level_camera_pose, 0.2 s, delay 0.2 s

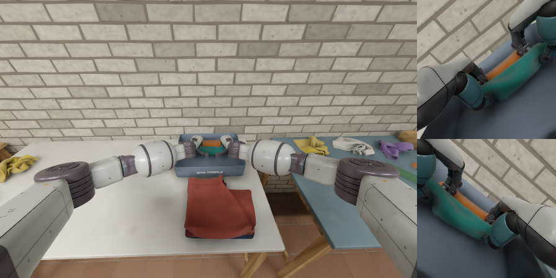R 105 664 742, -1 93 38, -14 -38 92, 26, tips 21 35 153, 30 81 155, 6 82 154. L -66 664 742, 1 93 37, -15 37 -92, 27, tips 22 -35 153, 30 -83 154, 6 -82 154. Base. Head 0 38. Camera 1502, 0 62 79, 100 0 0
R526666436499593538486462592026t500500500i500500500m500500500 L483666436501593537485537408027t500500500i500500500m500500500 B500500500 E500500

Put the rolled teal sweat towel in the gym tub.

R526665435499593536486465592037t500496500i500505500m500504500 L483665435501593536485535408040t500506500i500496500m500495500
